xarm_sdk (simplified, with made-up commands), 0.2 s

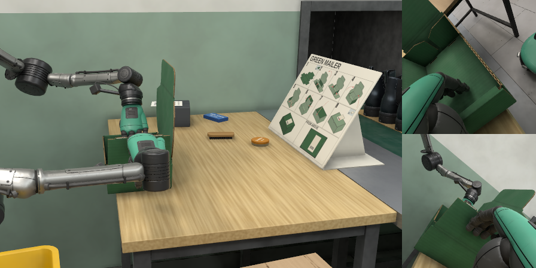R 442 -242 845, 9 68 -73, 10 72 68, 66, tips 15 6 125, 21 88 126, 4 87 125, -12 89 122, -27 89 109. L 489 53 775, 4 12 -99, 20 97 13, 96, tips 15 12 123, 20 -101 126, 4 -106 126, -13 -107 121, -28 -104 102. Base. Camera 231 -1189 1211, 34 89 -29, 93 -36 0
right.set_servo_cartesian([442.4, -241.7, 844.9, 136.8, -0.2, 172.4])
right.set_gripper_position(589)
right.move_thumb(14.6, 6.0, 124.7)
right.move_index(21.2, 87.5, 125.8)
right.move_middle(3.9, 87.4, 125.5)
right.move_ring(-12.4, 88.5, 121.7)
right.move_little(-26.9, 89.3, 109.1)
left.set_servo_cartesian([488.8, 53.0, 775.2, 172.7, 0.6, 168.1])
left.set_gripper_position(850)
left.move_thumb(15.1, 12.3, 123.0)
left.move_index(20.5, -101.2, 125.6)
left.move_middle(4.2, -106.3, 125.9)
left.move_ring(-12.6, -107.1, 121.4)
left.move_little(-28.1, -104.3, 102.3)
base.move(0.0, 0.0, 0.0)

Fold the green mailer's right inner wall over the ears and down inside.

right.set_servo_cartesian([448.5, -208.9, 853.0, 135.7, 0.0, 172.4])
right.set_gripper_position(590)
right.move_index(21.3, 87.0, 125.7)
right.move_middle(3.9, 87.9, 125.5)
right.move_ring(-12.4, 88.4, 121.7)
right.move_little(-27.4, 90.1, 109.0)
left.set_servo_cartesian([489.0, 56.3, 766.8, 170.9, 0.0, 168.2])
left.move_thumb(15.2, 12.3, 123.0)
left.move_index(20.6, -104.9, 124.4)
left.move_middle(3.3, -102.0, 127.2)
left.move_ring(-12.5, -106.3, 121.6)
left.move_little(-27.7, -104.2, 102.4)
